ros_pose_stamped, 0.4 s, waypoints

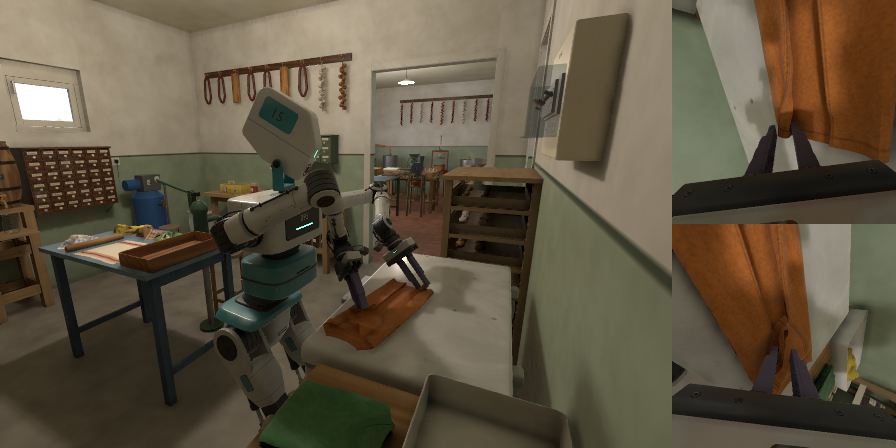R 389 -51 889, 56 -44 -71, 55 -44 71, 22. L 509 210 884, 66 -12 -74, -73 12 -67, 28. Base. Camera 764 -909 1388, -46 85 -24, 88 48 -1
right_pose: {position: {x: 0.3894, y: -0.0514, z: 0.8886}, orientation: {x: 0.831, y: 0.402, z: 0.167, w: 0.345}}
right_gripper: {position: 0.0220}
left_pose: {position: {x: 0.5093, y: 0.2105, z: 0.8837}, orientation: {x: -0.602, y: 0.714, z: -0.275, w: 0.230}}
left_gripper: {position: 0.0277}
base: {forward: 0.0000, left: 0.0000, turn_left: 0.000}

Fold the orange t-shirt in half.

right_pose: {position: {x: 0.3706, y: -0.0365, z: 0.8962}, orientation: {x: 0.834, y: 0.432, z: 0.153, w: 0.307}}
right_gripper: {position: 0.0260}
left_pose: {position: {x: 0.4831, y: 0.2154, z: 0.8893}, orientation: {x: -0.611, y: 0.726, z: -0.242, w: 0.205}}
